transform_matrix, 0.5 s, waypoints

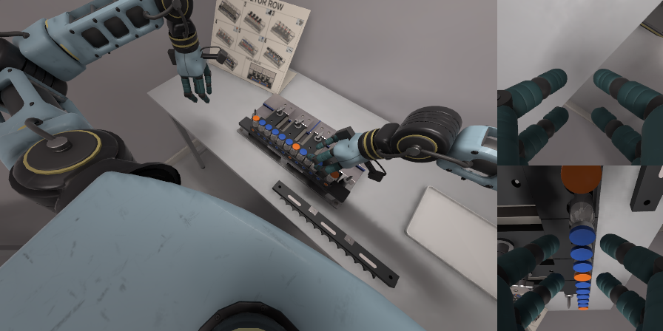R 405 -19 142, 9 46 -88, -98 22 1, 31, tips 19 -24 131, 19 24 131, -19 22 131, -19 -22 131. L 387 369 194, 0 0 -100, -89 -46 0, 20, tips 19 18 131, 19 -18 131, -19 -18 131, -19 18 131. Base. Camera 107 34 549, 38 23 -90, 52 -86 0
right matrix: -0.201 -0.975 0.094 0.405 -0.861 0.221 0.457 -0.019 -0.467 0.011 -0.884 0.142; gripper: 0.031; thumb: 0.019 -0.024 0.131; index: 0.019 0.024 0.131; middle: -0.019 0.022 0.131; ring: -0.019 -0.022 0.131
left matrix: 0.458 -0.889 0.001 0.387 -0.889 -0.458 -0.002 0.369 0.002 0.000 -1.000 0.194; gripper: 0.020; thumb: 0.019 0.018 0.131; index: 0.019 -0.018 0.131; middle: -0.019 -0.018 0.131; ring: -0.019 0.018 0.131
base: 0.000 0.000 0.000

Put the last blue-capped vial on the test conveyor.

right matrix: -0.492 -0.832 0.256 0.424 -0.734 0.555 0.391 -0.159 -0.468 0.005 -0.884 0.154; middle: -0.019 0.023 0.131; ring: -0.019 -0.023 0.131
left matrix: 0.458 -0.889 0.002 0.386 -0.889 -0.458 -0.002 0.368 0.002 -0.001 -1.000 0.195; index: 0.019 -0.018 0.132
